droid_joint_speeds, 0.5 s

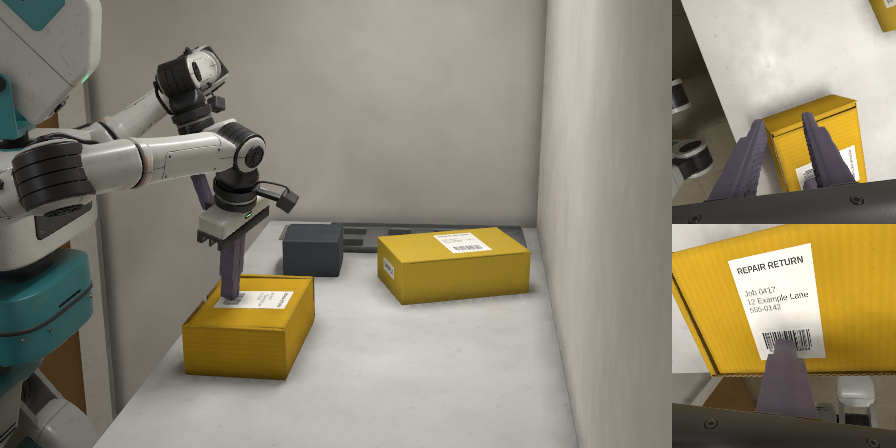R joints 116 24 -106 89 -50 79 -103, 431 -32 893, -17 25 -95, -32 -93 -19, 0. L joints 127 37 -93 119 -72 90 -13, 391 115 965, 31 -1 -95, 95 -9 31, 40. Torso joints 203. Base. Camera 856 -1391 1411, -17 94 -28, 98 18 -1

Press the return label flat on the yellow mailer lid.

[0.20, 0.17, 0.07, -0.03, 0.13, 0.27, -0.08, 0.69, 0.00, 0.00, 0.00, 0.00, 0.00, 0.00, 0.00, 0.68, 0.000, 0.000, 0.000, 0.000]
